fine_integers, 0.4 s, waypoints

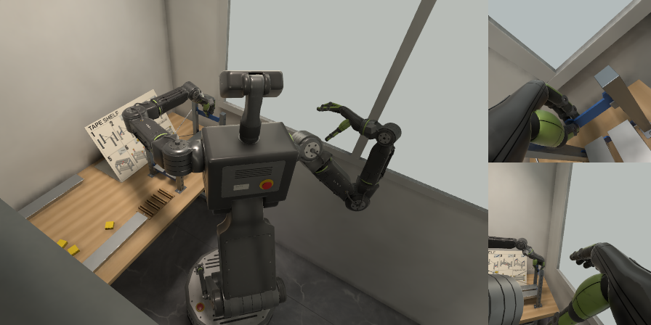R 121 -319 1246, 40 65 -65, 82 6 58, 96, tips 15 -12 123, 21 106 124, 4 106 125, -13 107 122, -28 104 102. L 591 45 994, 9 -4 -100, -69 72 -9, 0, tips 15 -39 124, 24 -52 125, 7 -52 125, -10 -43 56, -22 -42 51. Base. Camera -661 221 1863, 69 -22 -69, -23 -97 8
12081,-31913,124575,-16597,-22417,-12914,9600,1493,-1214,12303,2107,10567,12423,395,10633,12531,-1254,10670,12162,-2815,10437,10222,59062,4521,99427,-11490,28433,-1042,0,1480,-3879,12395,2425,-5222,12517,693,-5198,12549,-1004,-4287,5593,-2202,-4204,5082,0,0,0

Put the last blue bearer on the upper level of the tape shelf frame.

12020,-31941,124575,-16589,-22420,-12939,9600,1492,-1200,12307,2113,10562,12425,393,10631,12533,-1256,10666,12164,-2816,10434,10224,59009,4464,99053,-11485,28432,-1039,30,1587,-5109,11980,2245,-4585,12261,609,-4596,12260,-1034,-4226,5620,-2151,-4162,5112,-1,-1,0
